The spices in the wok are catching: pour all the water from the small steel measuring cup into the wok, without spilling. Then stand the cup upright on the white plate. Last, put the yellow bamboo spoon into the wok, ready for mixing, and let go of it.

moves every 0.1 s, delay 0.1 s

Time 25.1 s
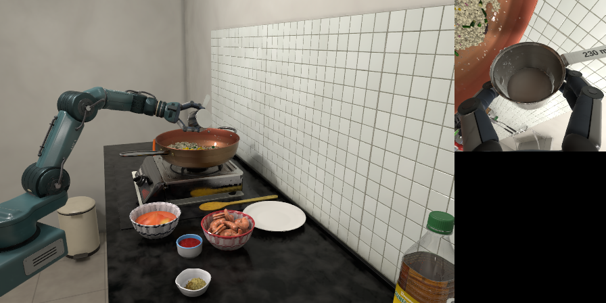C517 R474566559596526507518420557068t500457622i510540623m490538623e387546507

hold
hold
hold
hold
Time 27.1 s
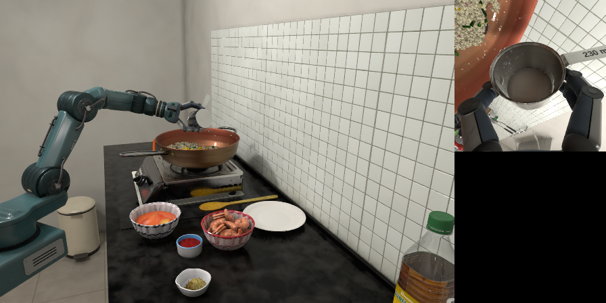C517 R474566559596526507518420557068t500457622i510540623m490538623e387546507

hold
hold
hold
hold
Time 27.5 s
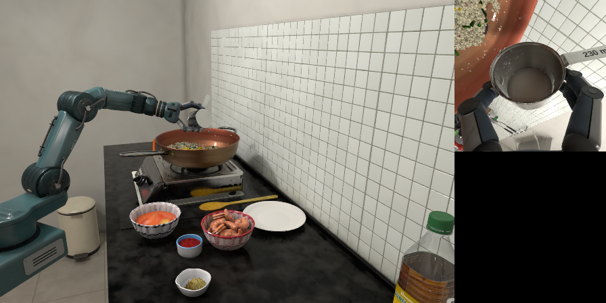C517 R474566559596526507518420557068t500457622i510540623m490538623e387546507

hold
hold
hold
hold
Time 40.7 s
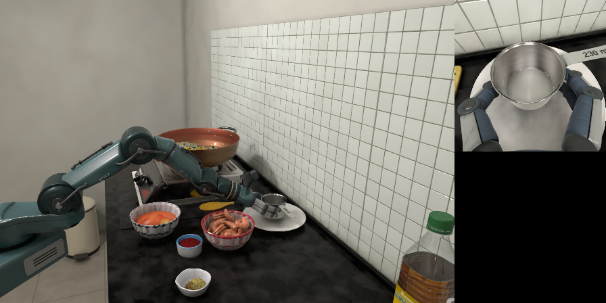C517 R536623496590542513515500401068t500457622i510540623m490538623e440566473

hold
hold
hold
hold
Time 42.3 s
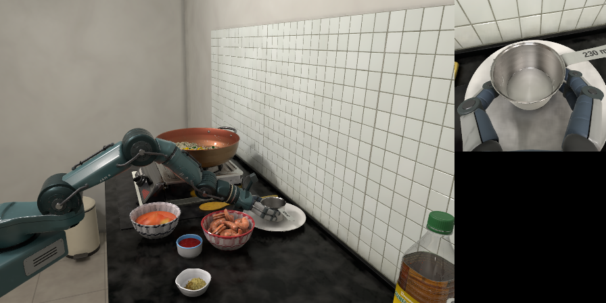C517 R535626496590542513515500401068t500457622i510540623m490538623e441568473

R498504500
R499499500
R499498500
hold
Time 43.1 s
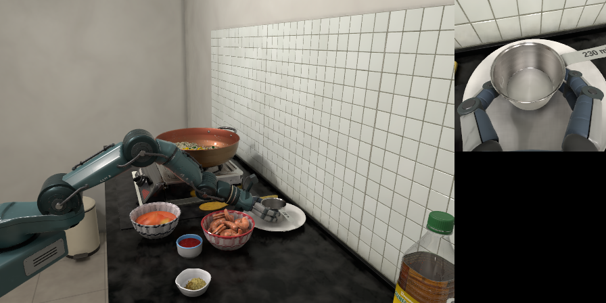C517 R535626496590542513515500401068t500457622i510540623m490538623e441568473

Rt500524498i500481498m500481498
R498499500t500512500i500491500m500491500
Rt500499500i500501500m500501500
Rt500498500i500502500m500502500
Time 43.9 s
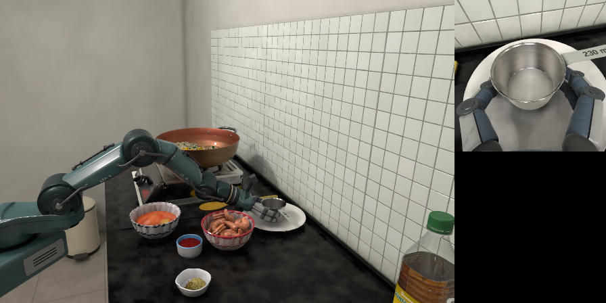C517 R535626497590542513515500401078t500452622i510545623m490543623e441568473

Rt500494500
hold
hold
hold
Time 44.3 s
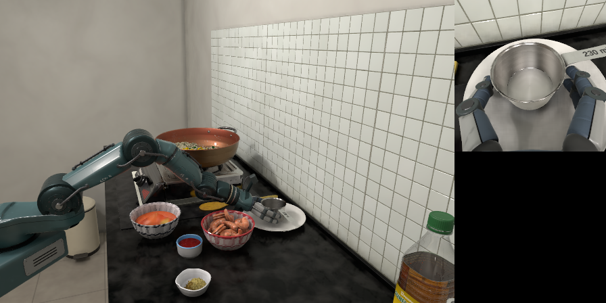C517 R535626497590542513515500401092t500446622i510552623m490552623e441568473

Rm500501500
R497498499
R495497499t500501500
R490495498
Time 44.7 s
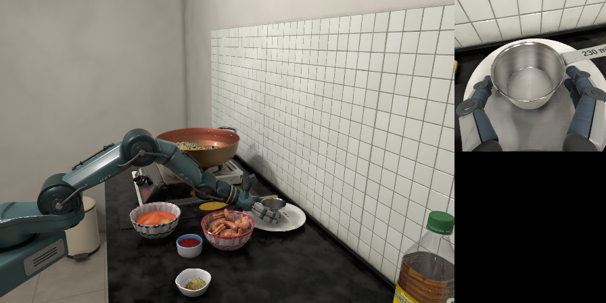C517 R535626496590542513515500401092t500446622i510553623m490553623e440567473

R485493497
R482490497
R481490497
R484492497
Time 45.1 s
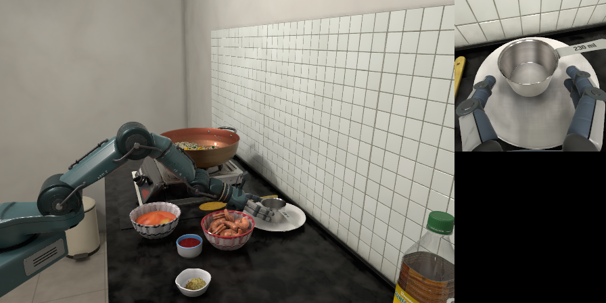C517 R528623495590542513515500401092t500446622i510553623m490553623e436561472

R489495498
R494497499
hold
R498498500
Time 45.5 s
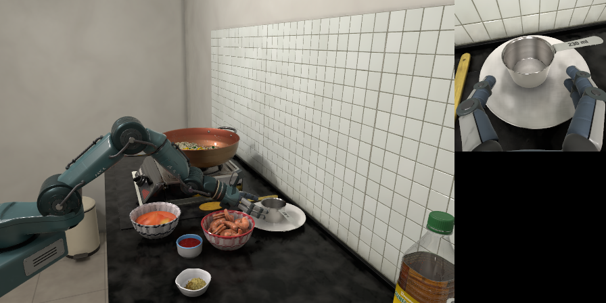C517 R525622495590542513515500401092t500446622i510553623m490553623e435559472

hold
hold
hold
hold
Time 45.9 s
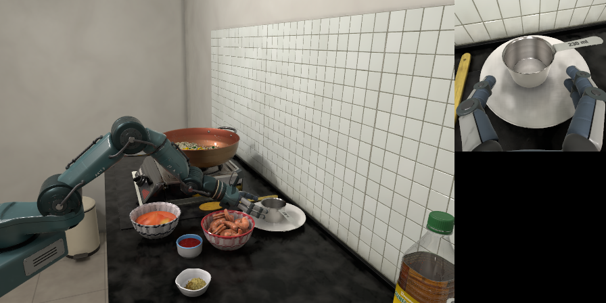C517 R525622495590542513515500401092t500446622i510553623m490553623e435558472

R499495499e500496499
R499489499e500490499
R498482499e500483500
R498476500e499478500
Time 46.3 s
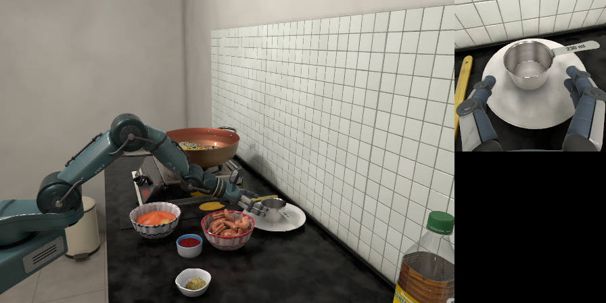C517 R525616495590542513515500401092t500446622i510553623m490553623e435554471

R499471500e498475499
R499473500e499476499
R499477499e500478500
R499479499e500479501
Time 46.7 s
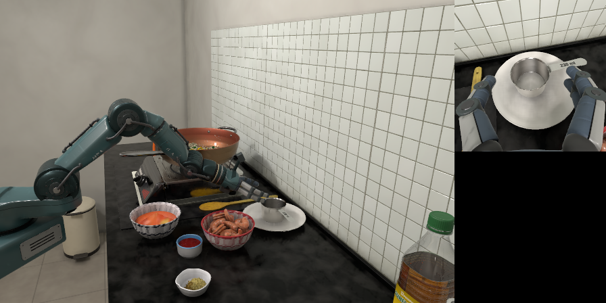C517 R525606495590542513515500401092t500446622i510553623m490553623e434544471

R498479500e500479500
R498478500e500478500
R498476499e500477500
R498476499e500477500
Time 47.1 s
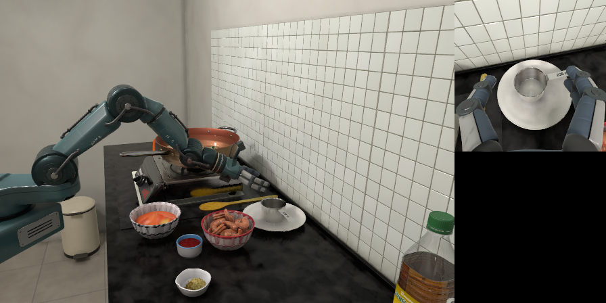C517 R525597495590542513515500401092t500446622i510553623m490553623e434535471

R498477500e500478500
R499480500e501480500
R499485500e503483501
R499492499
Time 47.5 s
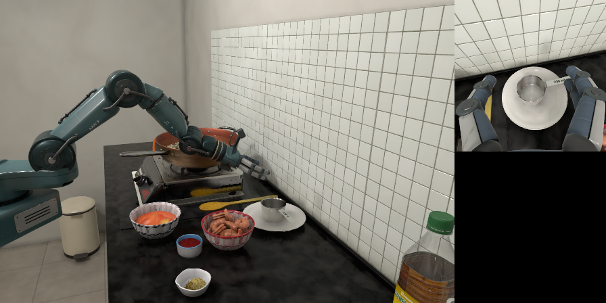C517 R525589495590542513515500401092t500446622i510553623m490553623e435526471

hold
hold
hold
hold
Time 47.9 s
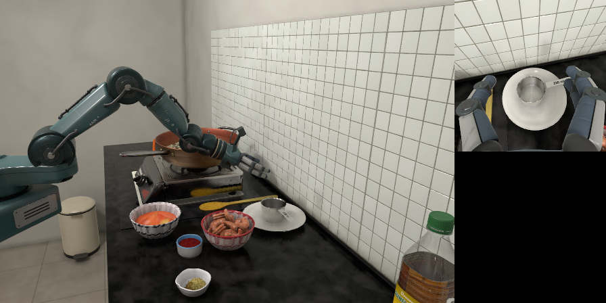C517 R525589495590542513515500401092t500446622i510553623m490553623e435526471

hold
Rt500498500i500502500m500502500
Rt500494501i500506500m500506500
Rt500491500i500509500m500508500
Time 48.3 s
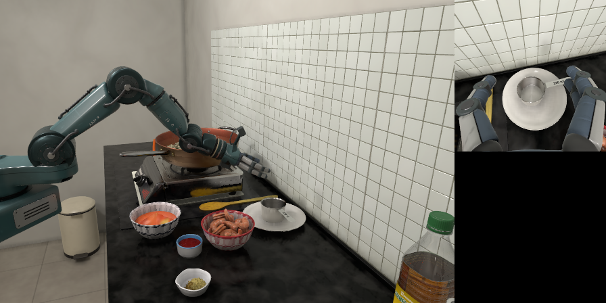C517 R525589495590542513515500401096t500444622i510555623m490555623e435526471

Rt500492500i500508500m500508500
hold
hold
hold
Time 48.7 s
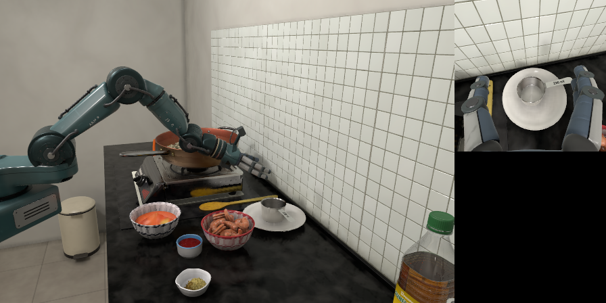C517 R525589495590542513515500401106t500436622i510563623m490563623e435526471

hold
R497499500499499501500t500503500i500497500m500497500
R496499502499498502500t500511500i500489500m500489500
R495499504498497504500t500512500i500488500m500488500
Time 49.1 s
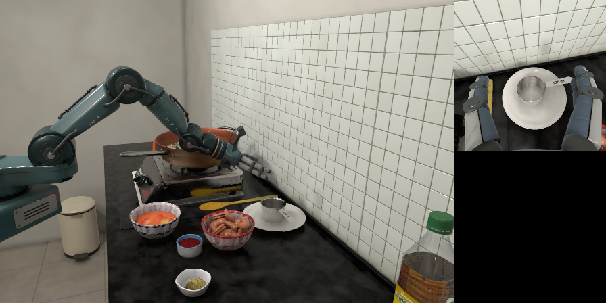C517 R524589496588544515517499401099t500443623i510556624m490556624e435525471

R494501505497495506500t500511500i500489500m500489500
R493502508495494508500t500508500i500489500m500490500
R492502509494493510500t500506500i500489497m500489497
R491502511494492512500t500505500i500489494m500489494
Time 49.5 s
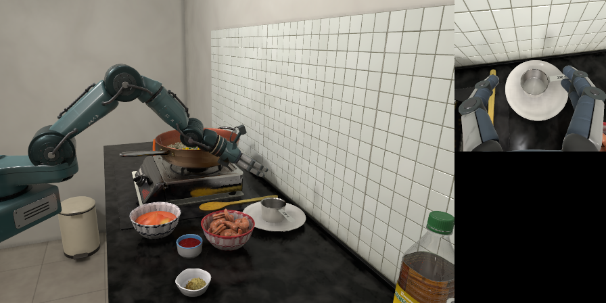C517 R522590499582555518525495403078t500452623i510544623m490545623e433524472

R490503512494491513500t500505498i500488488m500488489
R491503513494491511500t500507495i500489488m500489488
R491503511495492509500t500508492i500497494m500494492
R491504508495494509500t500509490i500497496m500497495
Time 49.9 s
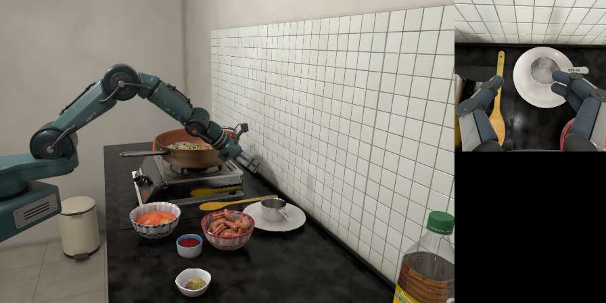C517 R518592505568570523540492409055t500461617i510531611m490530611e430525480

R492507507494494510500t500511491i500501500m500501500
R492510511493492512500t500509499i500496499m500498500
R493513515493491513500t500498501i500498498m500498499
R493515517493491513500t500498498
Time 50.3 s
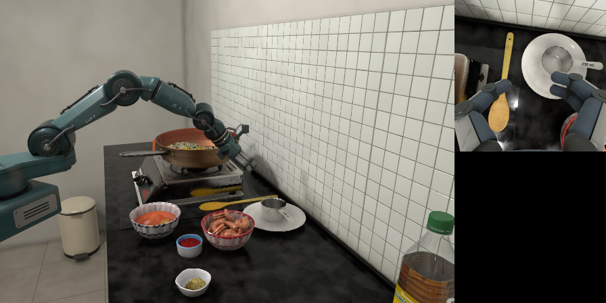C517 R515597510554581522550491414045t500470613i510529610m490530610e432531483

R492518518494491512500t500499495m500499499
R493520517495493510500t500503496
R494520515496494508500t500502500i500498499m500498499
R494519512497495506500t500499501i500500501m500501500
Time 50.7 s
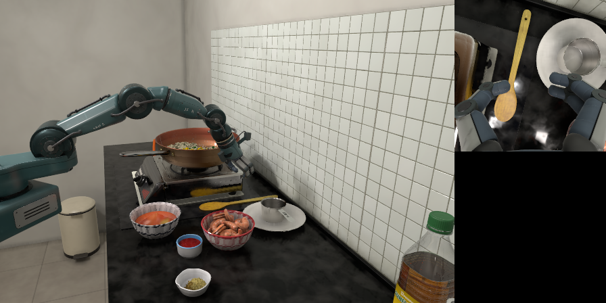C517 R512607518537591520561492421044t500469609i510528608m490528609e438541487

R495516509498497504500t500501500i500498500m500498499
R496513506499499502500t500505498i500496499m500496499
R497510503t500508497i500494498m500494498
R498506501500500500500t500500499i500502500m500502500
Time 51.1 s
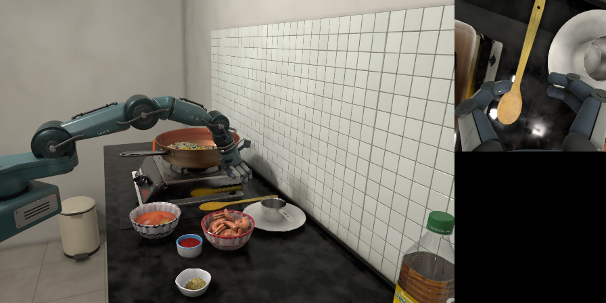C517 R511612520534592519563493422038t500473608i510525608m490525608e440547489

R498502501i500504501m500504501
hold
hold
hold
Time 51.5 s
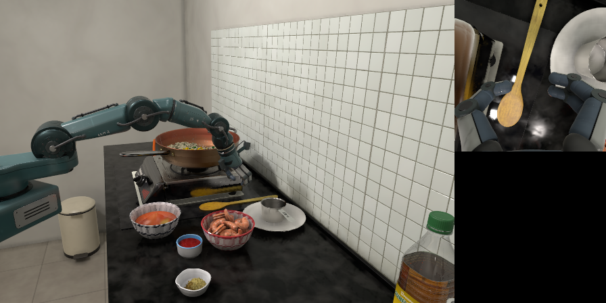C517 R511613520534592519563493423044t500470608i510528609m490528609e440547489

hold
hold
hold
hold
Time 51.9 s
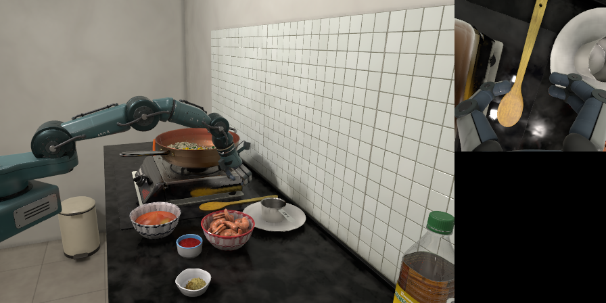C517 R511613520534592519563493423044t500470608i510529609m490529609e440547489

hold
hold
hold
hold
